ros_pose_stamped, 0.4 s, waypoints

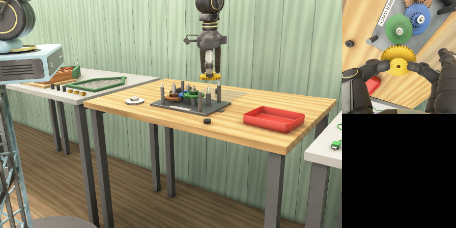R 742 134 141, 2 4 -100, 33 94 4, 34, tips 0 -31 158, 30 99 175, 0 27 160, -30 101 174. Base. Camera 354 -1092 387, 17 94 -30, 98 -19 -3
pose: {position: {x: 0.7422, y: 0.1335, z: 0.1412}, orientation: {x: 0.167, y: 0.986, z: 0.019, w: 0.005}}
gripper: {position: 0.0342}
thumb: {thumb_x: 0.0000, thumb_y: -0.0308, thumb_z: 0.1576}
index: {index_x: 0.0303, index_y: 0.0995, index_z: 0.1746}
middle: {middle_x: 0.0000, middle_y: 0.0267, middle_z: 0.1596}
ring: {ring_x: -0.0303, ring_y: 0.1012, ring_z: 0.1737}
base: {forward: 0.0000, left: 0.0000, turn_left: 0.000}

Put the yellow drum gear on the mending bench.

pose: {position: {x: 0.7913, y: 0.1033, z: 0.1464}, orientation: {x: 0.180, y: 0.984, z: 0.019, w: 0.001}}
gripper: {position: 0.0193}
thumb: {thumb_x: 0.0000, thumb_y: -0.0262, thumb_z: 0.1566}
index: {index_x: 0.0303, index_y: 0.0975, index_z: 0.1756}
middle: {middle_x: 0.0000, middle_y: 0.0187, middle_z: 0.1576}
ring: {ring_x: -0.0303, ring_y: 0.0959, ring_z: 0.1757}
base: {forward: 0.0001, left: 0.0000, turn_left: 0.000}
